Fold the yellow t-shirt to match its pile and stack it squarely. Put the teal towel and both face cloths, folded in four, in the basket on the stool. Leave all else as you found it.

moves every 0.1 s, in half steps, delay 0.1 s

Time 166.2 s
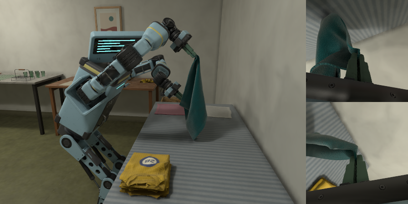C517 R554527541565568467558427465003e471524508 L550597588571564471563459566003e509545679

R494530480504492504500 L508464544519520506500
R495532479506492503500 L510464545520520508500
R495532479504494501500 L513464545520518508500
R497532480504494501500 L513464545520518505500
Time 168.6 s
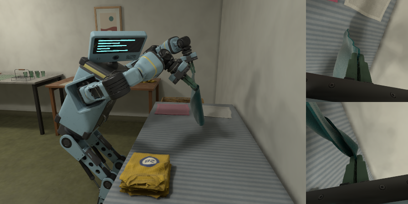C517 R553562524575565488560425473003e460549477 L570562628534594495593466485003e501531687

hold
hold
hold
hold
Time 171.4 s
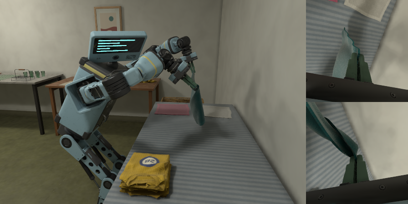C517 R553561524574566489560427466003e460549477 L570562628534594495593466485003e501531687

R500500500527520506500
R500500500527520506500
R500500503530520506500
R500500500530520506500e503498503
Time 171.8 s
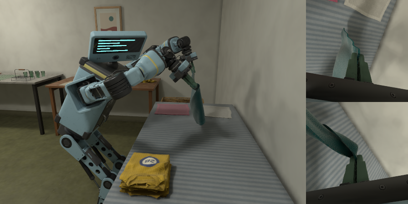C517 R553562524569572493556440443003e462549478 L570562628534594495593466485003e501531687

R500500500527520506500
R500500500527520506500
R500500500527520506500
R499498501528518505500
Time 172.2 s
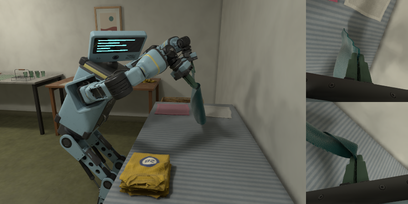C517 R553562524565576497549454426003e463550479 L570562628534594495593466485003e501531687

R500500503530518506500
R500502500529520508500
R501500501526522508500
R501498501524522509500
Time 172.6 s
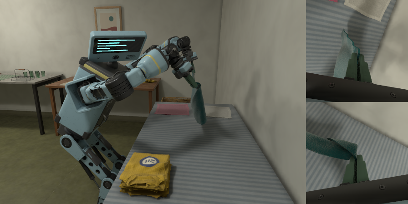C517 R553562524562579504539474412003e463551479 L570562628534594495593466485003e501531687

R499500501526524510500
R499500499526524510500e500494503
R500500500526524510500
R500498500526522510500
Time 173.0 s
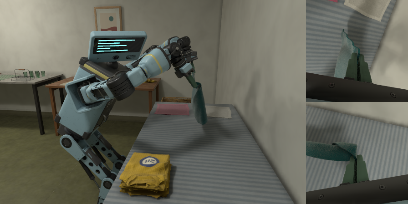C517 R553561524556582509523494403003e464550480 L570562628534594495593466485003e501531687

R500500500526522510500
R500500500526524510500
R500500503526524510500
R501500501524524509500
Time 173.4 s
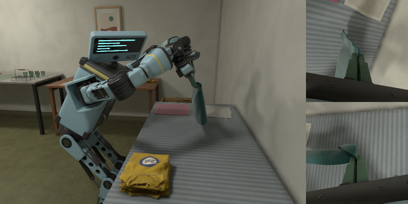C517 R553561525551584516506515401003e465551481 L570562628534594495593466485003e501531687

R500500500524522509500
R500500500526522510500
R500500500526524510500
R500500500524524512500
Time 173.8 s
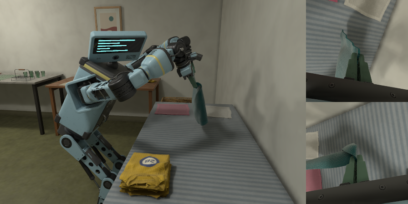C517 R553562525548584523487533407003e466552481 L570562628534594495593466485003e501531687

R500500500526524510500
R500500500526524510500
R500500500523522513500
R500500500520522516500
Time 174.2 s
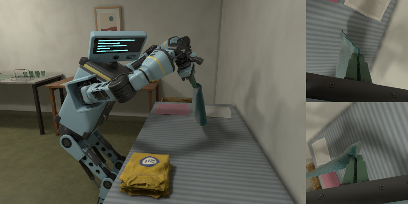C517 R553562525545584531467547418003e466553481 L570562628534594495593466485003e501531687

R501500501519522518500e506492508
R500500500519522518500
R499498499519524518500
R500500500519524518500 L500498500
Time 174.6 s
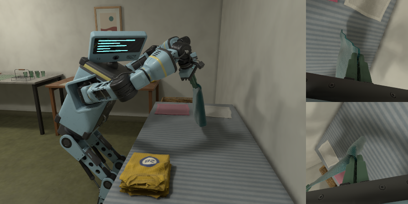C517 R553561525539585536448553433003e468552482 L570562628534594494593466485003e501531687

R499500501519522518500
R500500500519522518500
R500500500519522518500
R500500500519524518500
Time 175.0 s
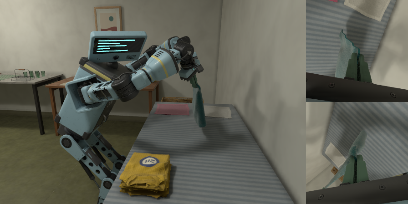C517 R553561525534584542431553451003e469553484 L570561628534594494593466485003e501531687

R500500500519524518500
R500500500519522518500
R500500500519522518500
R500498500519522518500
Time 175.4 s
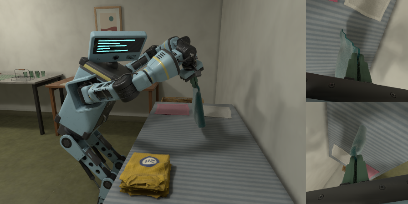C517 R553562525531582548417548472003e470554484 L570561628534594494593466485003e501531687

R500498500519524518500
R500500500519524518500
R500502500519522518500e496502496
R500500500519520518500
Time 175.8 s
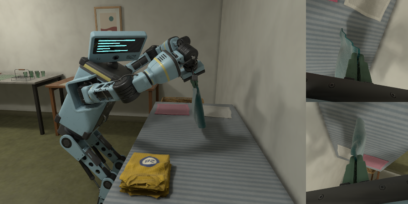C517 R553562525529579555408538493003e470554484 L570561628534594494593466485003e501531687

R500498500513514509500
hold
hold
hold
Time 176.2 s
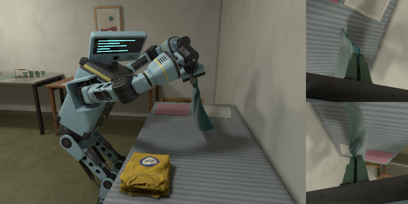C517 R553561525529576558406535501003e469555483 L570561628534594494593466485003e501531687

hold
hold
hold
hold
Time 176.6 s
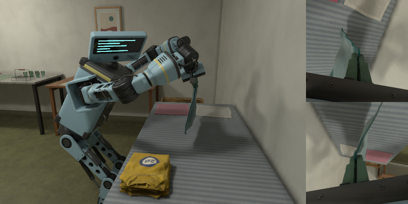C517 R553561525529576558406535501003e469555483 L570561628534594495593466485003e501531687

hold
hold
hold
hold
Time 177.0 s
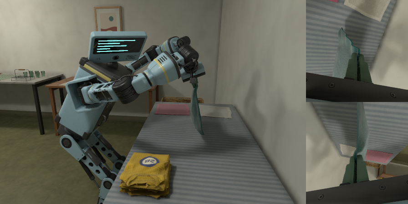C517 R553561525529576558406535501003e469555483 L570561628534594494593466485003e501531687

hold
hold
hold
hold
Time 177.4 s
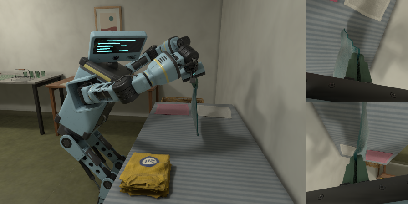C517 R553561525529576558406535501003e469555483 L570561628534594494593466485003e501531687

R508502497497502500500 L511508500
R517504497497504500500 L521516498
R520508497496506499500 L527522498500500497500
R520512494496506499500 L527524498
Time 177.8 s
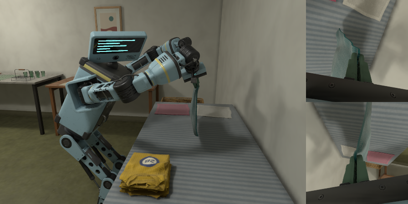C517 R556562525530578555406535502003e471554485 L573564628534594494593465485003e502533685

R517514494496506499500 L521526498500500497500e505506494
R515518495496506499500 L517528497500500497500
R515520495494508497500 L513528498
R513524495494508497500 L506534500
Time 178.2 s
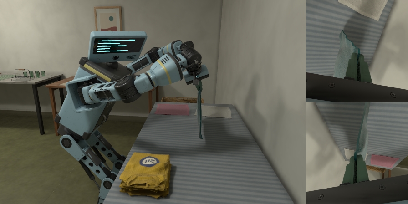C517 R559566524534579551407536505003e471555485 L577570627536593494592463486003e504535684

R508526497494508497500 L499538501
R504532496496506499500 L496540502501500501500
R500540497497504500500 L493540502502502504500
R496550499 L490538502
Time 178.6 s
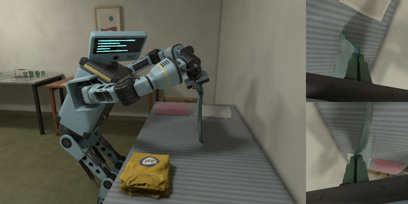C517 R561574523537580547408537508003e470559483 L577579627535594494592465485003e505538687

R492550500e484522479 L486532503500500506500
R486546500e484520479 L480524503502500507500
R477536504500500503500e481514479 L470520505502500507500
R469528504500500506500 L463520507502500507500
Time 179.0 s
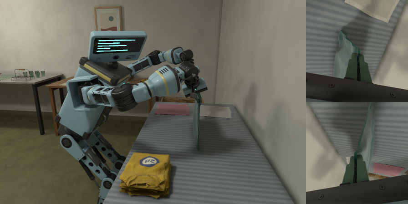C517 R557584524536581547407537508003e467563479 L572585628531595495594469485003e505540689

R462518505500498506500 L461516507502500507500
R458518507500498506500 L461516507500500508500
R456520506502498507500 L462520505500500508500
R461520504502498507500 L463522507502500510500
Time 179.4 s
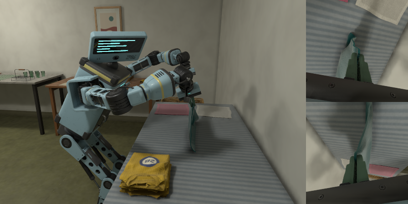C517 R549588525532582548406533507003e461566474 L564589630526596495595474485003e503541694

R463522504502498507500 L465522505503500508500
R465524505500498508500 L468522505503500508500e495498511
R465524505500498508500 L470522505502500510500
R468524505500498508500 L470522505500500508500
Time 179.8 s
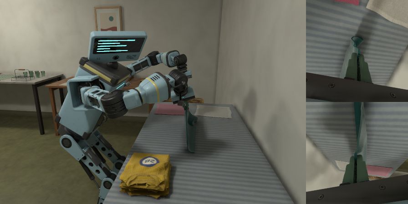C517 R540594526526583549404527506003e457568471 L556594631519598497597481485003e502542697

R469524504500498508500 L470526505500500508500
R468524505502498507500 L470522505500500508500
R469524504502498507500 L470522505503500508500
R469524504500498508500 L469522504503500508500
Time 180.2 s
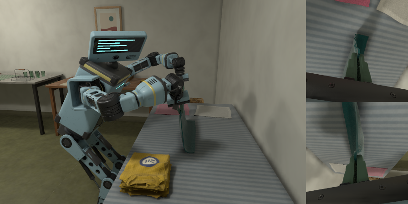C517 R534598527522584550403523505003e453570468 L550599632514599498598486485003e502544699

R469524504500498508500 L469522504500500508500
R468522505502498507500 L470522505500500508500
R468522505500498506500 L470522505502500507500
R469522504500498506500 L468522505502500507500
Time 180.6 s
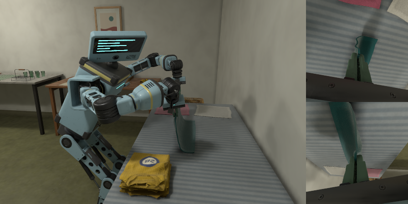C517 R527603528517584551402518503003e450572466 L543604633509600499598491485003e501545702

R469522504500498506500 L469522507
R469520504500500506500 L470522505502500504500e493498510
R468520505500500506500e481502491 L470520505500500506500
R469520504502498504500e483500492 L470518502500500506500
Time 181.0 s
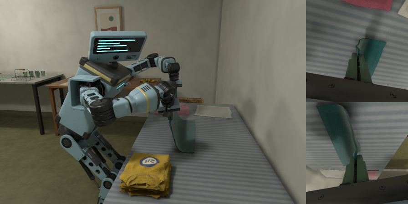C517 R520608530513585551401514503003e446574464 L537608634505600499599494484003e500546704

R472520504502498504500e484502493 L472518504502500504500
R473520505 L473518505502500504500
R475518504499500504500 L473518505500500506500
R473516502500498506500 L475518504
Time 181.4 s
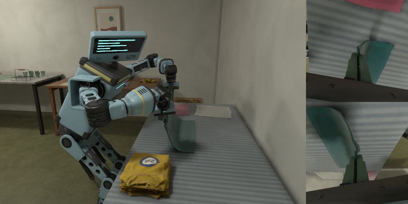C517 R514612531511585552401512502003e442575463 L531613635502600500599498484003e500547706

R476516502 L477514504500500503500
R479514502500498503500 L480512503502500504500
R487508502 L487508502
hold
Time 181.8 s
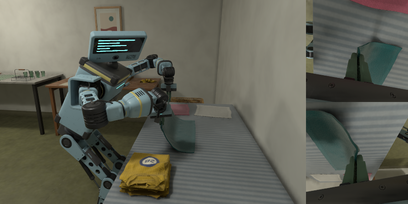C517 R510615531509585553400510501003e439575462 L527615635500600500599500484003e499549707

hold
hold
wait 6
R511500497500502503500 L513500498
R522502494500506503500 L525502496
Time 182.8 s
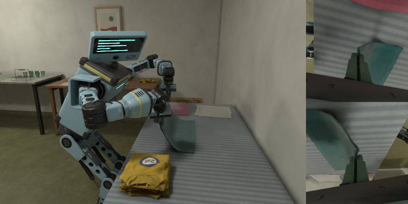C517 R511615531508585553400509501003e440576462 L528615635500600500599500484003e500549707

R528504493500506503500 L535504495
R531504493500506506500 L538504495
R534506490500506506500 L538506495
R535508492499508504500 L538508495
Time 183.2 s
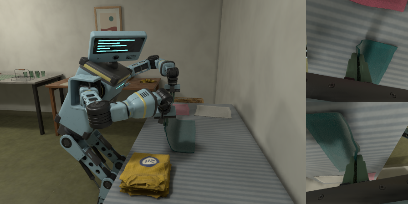C517 R517616529508585553400506506003e445576464 L535616634500600500599500484003e502550703

R536512490500508503500 L539510493
R538514492502508504500 L542514493
R539520490500508506500 L544520494
R539524490499508504500e527502515 L544524494e515510475
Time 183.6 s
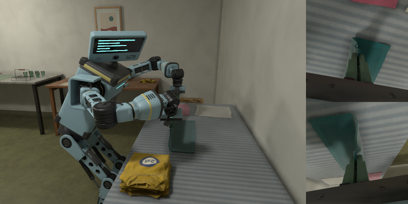C517 R526619528508585553401502512003e451578467 L544619632500600500599500484003e505553698

R539528490500506503500e526504516 L542528493e513510471
R539530490502506504500e527508518 L541530492
R536536490500508506500 L539534493
R535534492499508504500 L538534495
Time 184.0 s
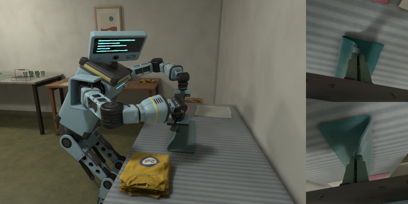C517 R534626526508585553401499517003e457579471 L553626630500600500599500484003e509556692

R532534492499508504500 L538534495
R531534491500508506500 L535534495
R529534492502508504500 L532536495
R527534492500508503500 L530536495
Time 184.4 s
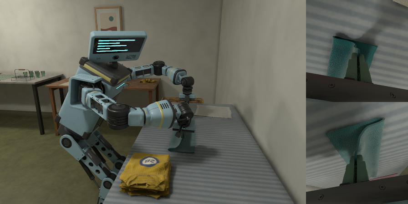C517 R541634524508584553403495522003e462583475 L561634629500600500599500484003e512562686

R522534494499508504500 L525536496
R520534494499508504500 L523536496
R518532495500506503500 L520534497
R517532494500506503500 L514532497
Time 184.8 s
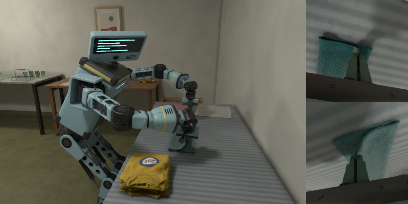C517 R546641523508585553404493527003e466586479 L566642628500600500599500484003e513567681

R513530495500506503500 L510532498
R510526495500504503500 L508528500
R506516497 L506516500
R501504499499502501500
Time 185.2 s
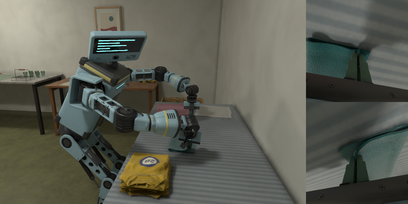C517 R548647522508584553405491529003e468589481 L568647627500600500599500484003e514571679

hold
hold
hold
R503500497496500502510 L503502500500500497510
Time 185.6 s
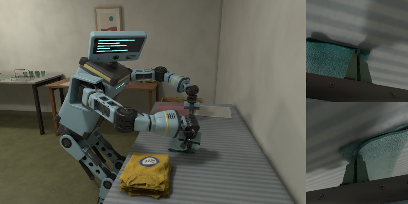C517 R548647522508585552405491530006e468589481 L568647627500600500599500484003e514571679

R506500497492500500517 L504502498500500494517
R506500500492500500500 L504502498498500493500
R506502497492500500500 L506502497498500493500
R512502490487498493500 L513502495500500489500
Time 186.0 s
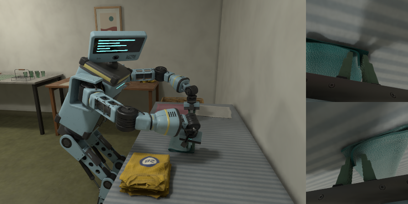C517 R549647521508588547405492531020e469588482 L569648627505600499599495485020e514570680

R518502484483498486500 L522500494498500484500
R518502481481498482500e497482492 L525498494497500483500
R519500480481498482500 L524498495497500483500
R519500480481498482500 L524498495497500483500
